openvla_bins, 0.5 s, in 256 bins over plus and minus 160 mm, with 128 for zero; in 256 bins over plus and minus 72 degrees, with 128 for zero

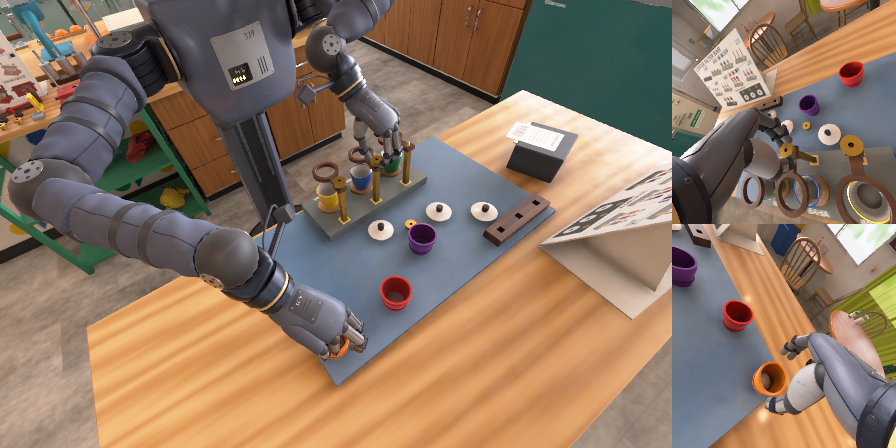R -9 175 500, 10 62 78, 92 23 -31, 71, tips 15 4 124, 24 90 126, 6 90 125, -10 41 66, -21 39 60. L 83 -137 642, 10 62 78, -85 -35 39, 17, tips 16 -31 124, 24 -63 125, 6 -64 125, -10 -43 56, -22 -42 51. Base. Camera 589, -10 -62 -78

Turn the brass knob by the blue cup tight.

128 128 128 128 128 128 188 128 128 128 128 128 128 128 128 128 128 128 128 128 128 128 128 127 129 137 184 198 6 128 127 127 128 129 127 128 129 127 128 128 128 128 128 128 128 128 128
